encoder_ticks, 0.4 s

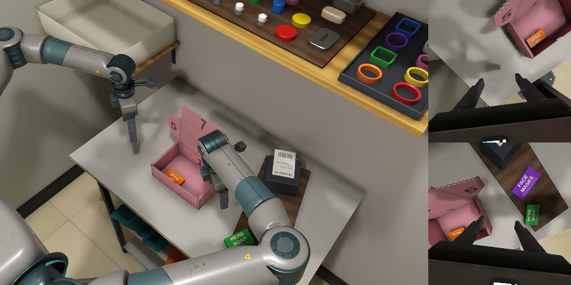R joints 94 41 -98 110 -96 85 -80, 599 -211 124, 10 -6 -99, -51 -86 0, 88. L joints 96 38 -96 103 -84 87 -144, 590 181 147, -5 -1 -100, -49 -87 3, 90. Torso joints 680. Base. Camera 88 -530 1142, 51 35 -78, 62 -78 6
3121,2512,934,3296,959,3019,1136,88,3139,2476,950,3226,1095,3034,410,90,680,0,0,2048

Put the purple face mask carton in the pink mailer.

3110,2570,938,3153,961,3023,1132,88,3139,2475,950,3225,1095,3034,411,90,680,0,0,2048
